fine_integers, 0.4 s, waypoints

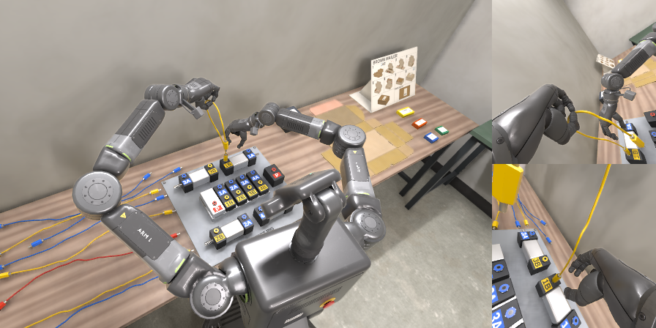R 611 -80 971, -3 12 -99, 72 69 6, 30, tips 15 24 125, 24 70 126, 6 70 126, -10 41 66, -22 39 60. L 571 36 1238, 25 -42 -88, -44 75 -48, 0, tips 17 -44 106, 18 -59 108, 6 -45 63, -10 -43 56, -22 -42 51. Base. Camera -171 291 1863, 56 -32 -76, -39 -92 10
61090,-8036,97061,-11935,-28205,-1546,3043,1493,2423,12469,2398,6956,12581,595,6976,12580,-959,4055,6589,-2173,3883,5974,57060,3575,123808,-7699,28160,-7248,0,1747,-4428,10625,1821,-5884,10778,634,-4482,6295,-1001,-4314,5587,-2174,-4159,5110,0,0,0

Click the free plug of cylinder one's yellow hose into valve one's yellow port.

56208,-12101,107681,-15533,-23931,-134,3035,1510,2430,12471,2394,6950,12583,592,6987,12585,-961,4035,6529,-2158,3876,5973,57034,3498,123788,-7696,28151,-7247,0,1844,-5155,10181,1909,-5203,10465,636,-4456,6305,-1016,-4343,5566,-2105,-4072,5184,10,24,1
